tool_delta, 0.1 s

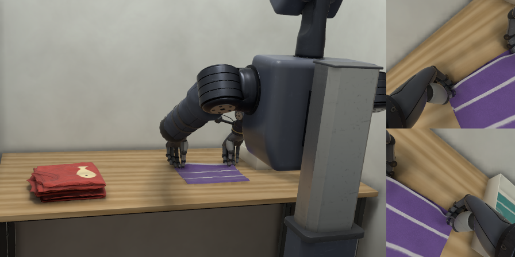R 190 590 1801, 3 94 -33, -29 33 90, 0, tips 14 45 123, 21 58 125, 4 62 125, -13 56 122, -28 60 110. L 2 589 1744, 17 94 -28, 29 -32 -90, 0, tips 15 -43 123, 21 -55 126, 4 -57 125, -13 -53 122, -29 -55 110. Base. Camera 610, 2 24 97, 100 -7 0

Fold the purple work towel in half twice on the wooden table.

R500505498492500500533t501477502i500513500m500510501r500513500l500513500 L500497499507500501534t500521501i500483500m500486500r501486499l501484499 B500500500
